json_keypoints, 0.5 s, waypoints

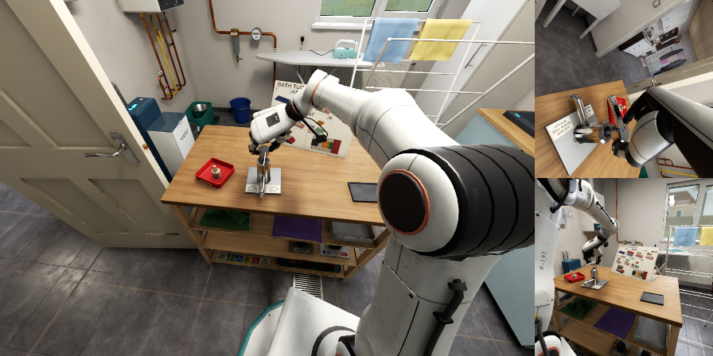R 526 428 179, 33 28 -90, -66 76 0, 21, tips 21 38 176, 22 95 177, 9 64 89, -15 61 79, -31 59 72. Base. Camera 13 189 647, 61 27 -74, 40 -92 0
{"arm": {"points": [486.6, 394.7, 287.3, 539.4, 413.2, 179.2, 512.8, 443.8, 179.1], "thumb": [21.5, 37.9, 175.7], "index": [22.5, 95.4, 177.4], "middle": [9.1, 64.1, 88.6], "ring": [-14.6, 61.1, 79.5], "little": [-31.0, 59.2, 72.0]}, "base": [0.0, 0.0, 0.000]}

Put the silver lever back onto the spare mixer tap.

{"arm": {"points": [486.0, 394.7, 281.6, 530.3, 418.8, 171.9, 513.3, 437.7, 172.2], "thumb": [24.0, 69.7, 165.7], "index": [26.8, 63.3, 166.3], "middle": [9.1, 64.2, 88.5], "ring": [-14.9, 61.5, 79.1], "little": [-30.1, 58.8, 72.4]}}
